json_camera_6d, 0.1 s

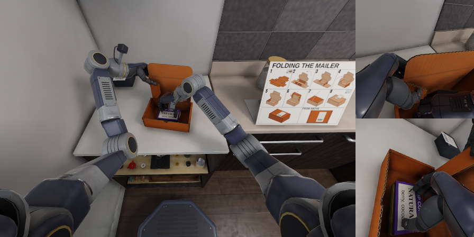R -47 -32 668, -1 62 78, -84 -43 34, 64, tips 15 6 124, 21 85 125, 4 85 125, -12 87 122, -27 89 109. L -104 -173 611, 71 52 47, -16 77 -62, 16, tips 14 -31 122, 21 -62 124, 4 -63 124, -12 -65 121, -28 -63 109. Base. Camera 554, 0 -63 -78
{"right": {"position": [-0.047, -0.032, 0.668], "rotation": [-0.545, 0.654, -0.525, -0.839, -0.429, 0.335], "gripper": 0.064, "thumb": [0.015, 0.006, 0.124], "index": [0.021, 0.085, 0.125], "middle": [0.004, 0.085, 0.125], "ring": [-0.012, 0.087, 0.122], "little": [-0.027, 0.089, 0.109]}, "left": {"position": [-0.104, -0.173, 0.611], "rotation": [0.686, -0.364, -0.630, -0.156, 0.772, -0.616], "gripper": 0.016, "thumb": [0.014, -0.031, 0.122], "index": [0.021, -0.062, 0.124], "middle": [0.004, -0.063, 0.124], "ring": [-0.012, -0.065, 0.121], "little": [-0.028, -0.063, 0.109]}, "base": [0.000, 0.000, 0.000]}

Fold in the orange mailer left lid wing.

{"right": {"position": [-0.045, -0.035, 0.649], "rotation": [-0.545, 0.651, -0.528, -0.838, -0.434, 0.331], "gripper": 0.062, "thumb": [0.015, 0.009, 0.125], "index": [0.021, 0.085, 0.125], "middle": [0.004, 0.086, 0.125], "ring": [-0.012, 0.086, 0.122], "little": [-0.027, 0.089, 0.109]}, "left": {"position": [-0.104, -0.188, 0.593], "rotation": [0.686, -0.364, -0.630, -0.157, 0.771, -0.617], "gripper": 0.033, "thumb": [0.015, -0.021, 0.125], "index": [0.021, -0.071, 0.126], "middle": [0.004, -0.072, 0.125], "ring": [-0.012, -0.069, 0.122], "little": [-0.028, -0.072, 0.109]}, "base": [0.000, 0.000, 0.000]}
